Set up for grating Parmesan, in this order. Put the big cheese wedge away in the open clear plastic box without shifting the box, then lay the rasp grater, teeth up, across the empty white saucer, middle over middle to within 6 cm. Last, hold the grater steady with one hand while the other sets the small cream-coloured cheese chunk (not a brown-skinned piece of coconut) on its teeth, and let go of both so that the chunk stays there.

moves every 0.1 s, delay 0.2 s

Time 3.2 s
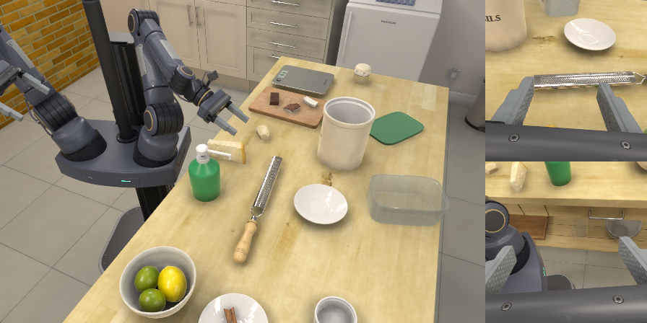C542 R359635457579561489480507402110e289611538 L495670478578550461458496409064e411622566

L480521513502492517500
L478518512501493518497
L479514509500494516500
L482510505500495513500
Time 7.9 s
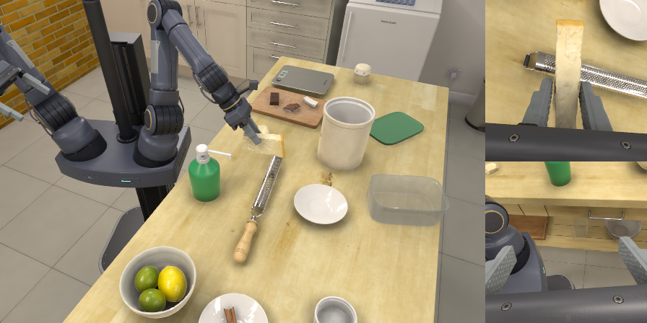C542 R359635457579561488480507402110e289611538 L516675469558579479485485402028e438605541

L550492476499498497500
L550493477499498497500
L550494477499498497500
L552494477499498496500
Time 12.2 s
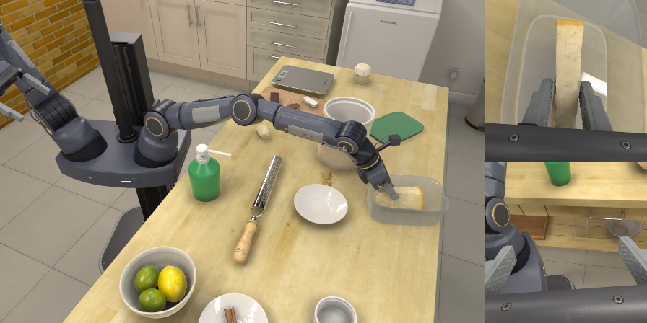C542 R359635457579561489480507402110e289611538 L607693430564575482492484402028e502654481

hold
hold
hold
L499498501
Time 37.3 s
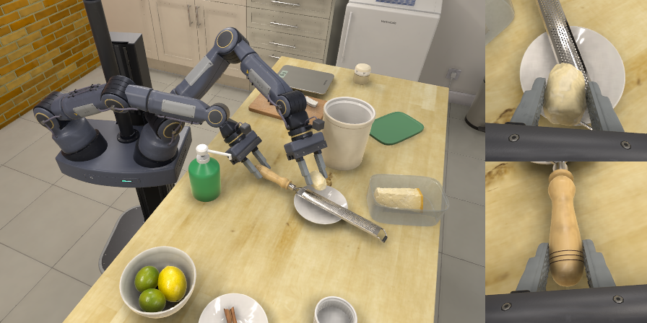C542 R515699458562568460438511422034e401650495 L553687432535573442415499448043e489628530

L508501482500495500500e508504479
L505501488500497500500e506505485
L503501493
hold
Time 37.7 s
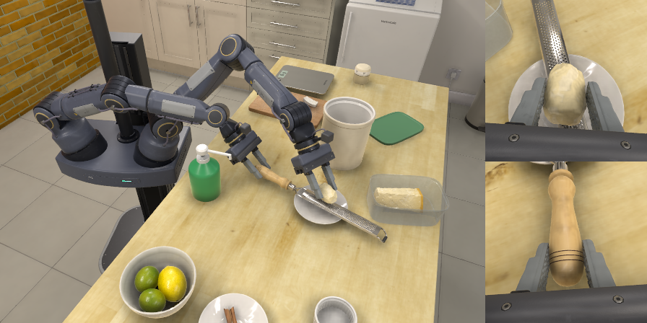C542 R515699458562568460438511422034e401650495 L557688423539573444418500442043e492628521

hold
L499499501
hold
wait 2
L499498502
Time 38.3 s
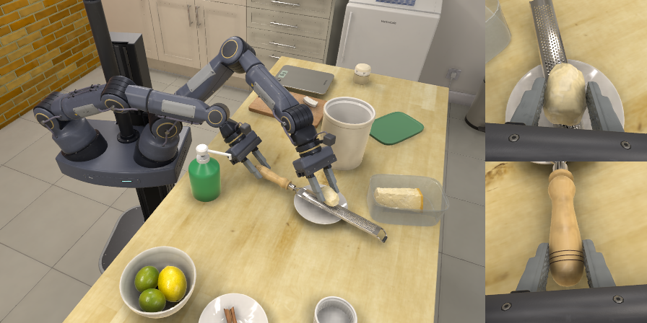C542 R515699458562568460438511422034e401650495 L558688422539573444418500442043e492629520

R498499502 L499498502500499500500
L499499502
hold
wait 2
L499502501
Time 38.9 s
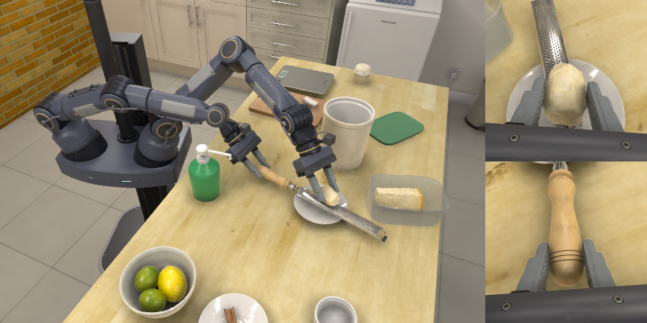C542 R515699458562568460438511422034e401650495 L558688423540573445419500441043e492628520

L499505501
R499499501 L499507500
L499507500
L499506501
L499503501
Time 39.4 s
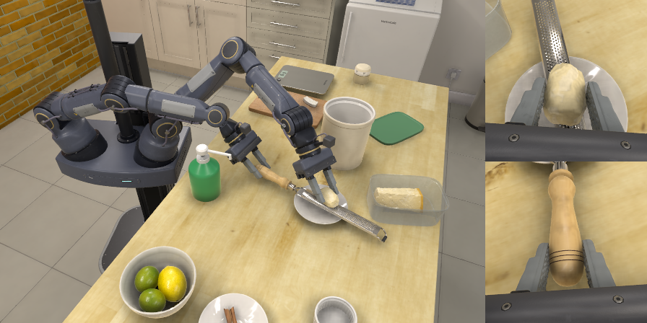C542 R515699458562568460438511422034e401650495 L558691423540573445419500441043e493630519

hold
L499499501500500500505
hold
hold
hold
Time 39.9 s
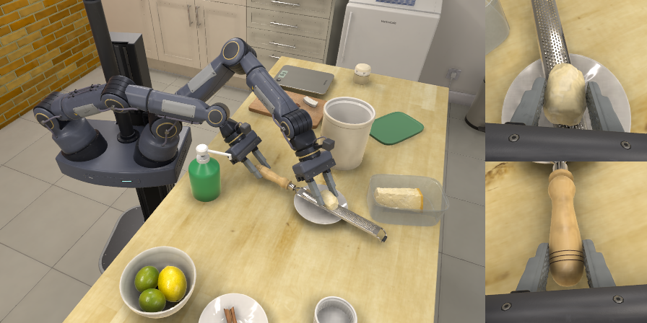C542 R515699458562568460438511422034e401650495 L558692423540573445419500441043e493630520

hold
hold
R498499501500500500516 L499499500500500500518
hold
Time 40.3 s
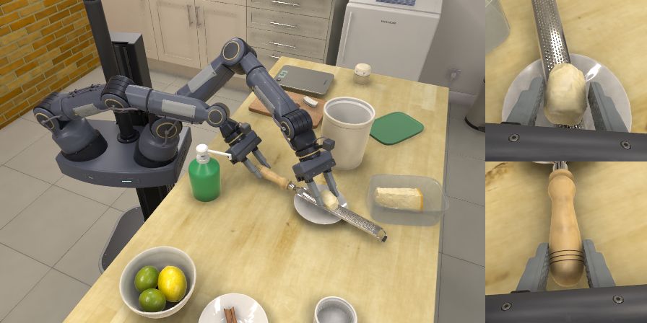C542 R515699458562568460438511422034e401650495 L558692423540573445419500441048e493630520

L499499501
hold
hold
hold
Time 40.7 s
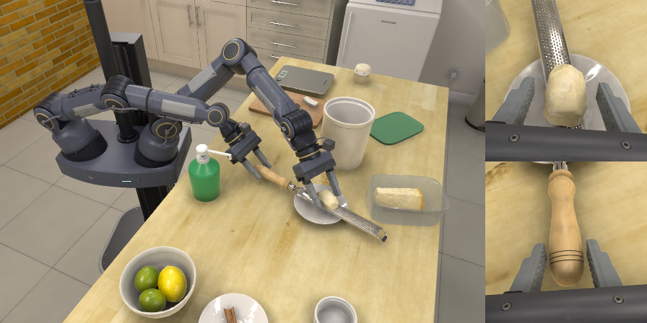C542 R515699458562568460438511422050e401650495 L558692423540573445419500441066e493630519

R498497502 L498496501
R496492503 L497491503
R493483505 L496482505
R490473507 L494472508
R487465508 L492464511e486486508
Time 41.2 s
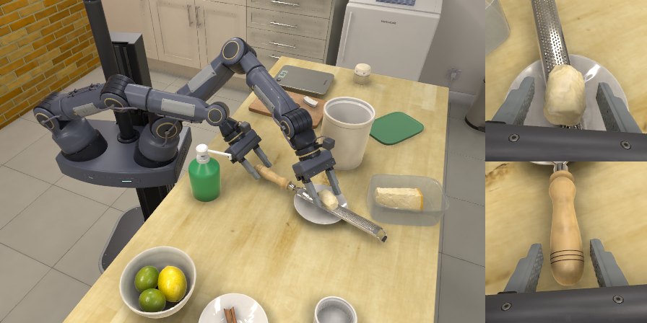C542 R514697459562568460438510422050e400647495 L558690423540573445419500441066e492628520

R485463510 L491461513e483484508
R486465510 L490464512e486488510
R488470509 L491470512e492495512
R491479506 L494478509e496499510
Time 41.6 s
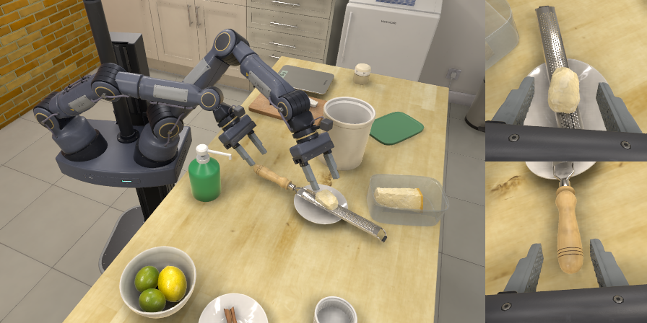C542 R509683462562568460438511422050e394636497 L554675428540573445419500441066e485622524

R494486504 L496485506
R496492502 L497492504
R497496501 L498496502
hold
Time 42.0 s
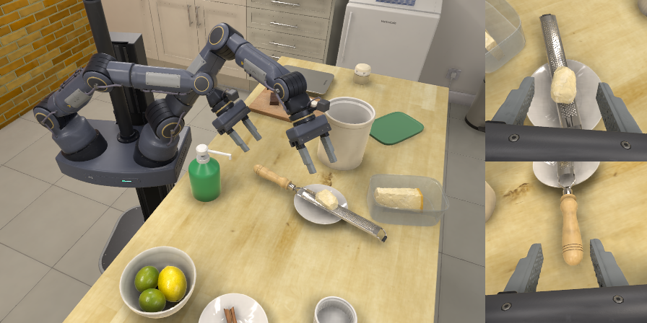C542 R505674464562568460438511422050e391632498 L552666431540573445419500441066e483621527

hold
hold
hold
hold
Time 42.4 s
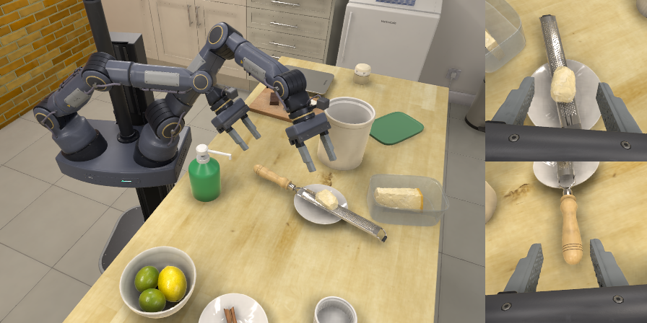C542 R505674464562568460438511422050e391632497 L552666431540573445419500441066e483621527

hold
hold
hold
hold
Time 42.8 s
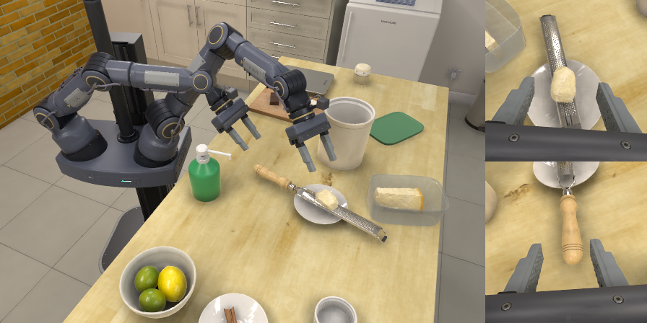C542 R505674464562568460438511422050e391632497 L552666431540573445419500441066e483621527

hold
hold
hold
hold
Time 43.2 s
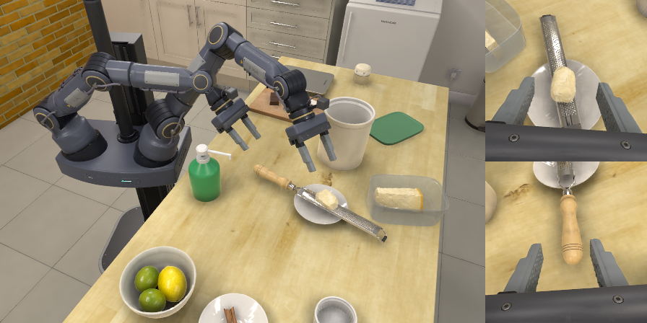C542 R505674464562568460438511422050e391632497 L552666431540573445419500441066e483621527

done
